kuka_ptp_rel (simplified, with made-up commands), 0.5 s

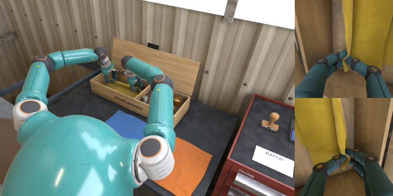R joints 128 19 -92 51 86 -75 74, 667 66 41, 35 -7 -94, 92 -20 35, 0, tips 0 -3 145, 12 10 148, -12 10 148. L joints 113 64 -83 75 -92 65 -154, 703 247 39, 36 -7 -93, -91 20 -36, 0, tips 0 11 144, 12 -1 146, -12 -3 144. Torso joints 355. Base. Camera -280 -339 789, 74 27 -62, 36 -93 2

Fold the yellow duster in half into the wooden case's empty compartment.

R: PTP_REL {A1 0.67, A2 0.42, A3 1.07, A4 0.53, A5 1.33, A6 -1.74, A7 -0.34}
L: PTP_REL {A1 1.00, A2 0.42, A3 0.35, A4 -0.06, A5 1.69, A6 2.78, A7 -0.79}
